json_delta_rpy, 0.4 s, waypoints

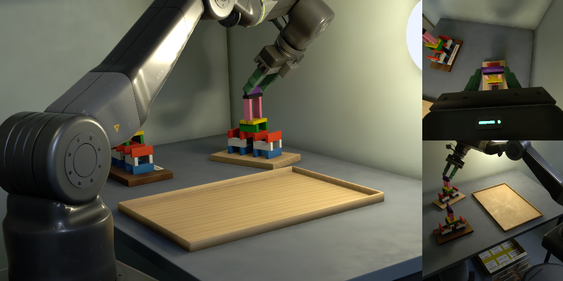R 759 351 980, -12 70 -71, 99 16 0, 51. Camera -334 -836 1194, 61 76 -20, 77 -63 -5

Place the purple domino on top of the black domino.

{"arm": {"position": {"x": 0.6, "y": 0.1, "z": 4.4}, "rotation": {"roll": 0.0, "pitch": -0.1, "yaw": 0.0}, "grip": 0.60}}
